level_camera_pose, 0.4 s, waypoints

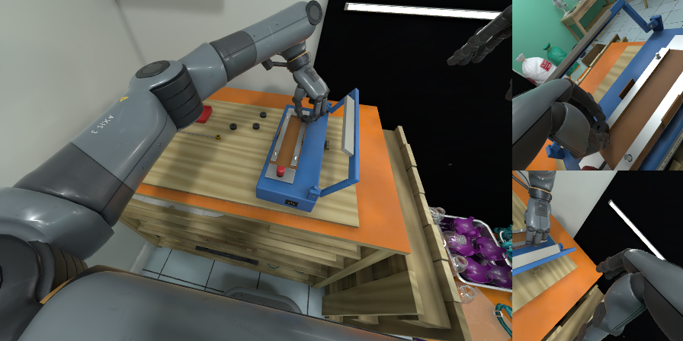R 389 161 330, 0 100 0, -7 0 100, 96, tips 17 -13 122, 29 106 123, 6 107 125, -18 107 121. L 150 371 487, 0 100 0, -79 0 62, 16, tips 17 -30 123, 25 -62 124, 6 -62 124, -13 -40 64. Base. Camera 482, 0 80 60, 100 0 0
R597540332500600500493500600096t500500500i500500500m500500500r500500500 L538593372500600500421500562016t500500500i500500500m500500500r500500500 B500500500

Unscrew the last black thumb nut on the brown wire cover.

L538593372500600500401500515001t501488497i499507498m500507498r500500495
